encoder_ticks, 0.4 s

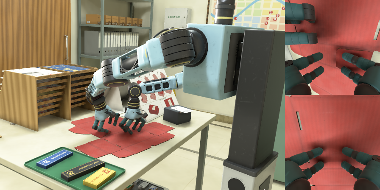R joints 52 11 -75 61 54 -78 -40, 500 -51 -1, 1 0 -100, 1 100 0, 39, tips 19 -28 112, 19 28 112, -19 28 112, -19 -28 112. L joints 68 6 -102 34 115 -55 -74, 574 37 21, 0 -41 -91, 1 91 -41, 38, tips 19 27 111, 19 -27 111, -19 -27 111, -19 27 112. Torso joints 773. Base. Camera -408 914 516, 64 -73 -23, -74 -67 5
2641,2170,1191,2746,2662,1165,1595,39,19,-28,112,19,28,112,-19,28,112,-19,-28,112,2823,2121,891,2432,3358,1427,1202,38,19,27,111,19,-27,111,-19,-27,111,-19,27,112,773,0,0,2048

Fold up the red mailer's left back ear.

2643,2163,1174,2722,2673,1185,1590,43,19,-30,113,19,34,115,-19,32,113,-19,-30,113,2941,2145,738,2554,3318,1396,1364,38,19,27,112,19,-27,111,-19,-27,111,-19,29,112,773,0,0,2048
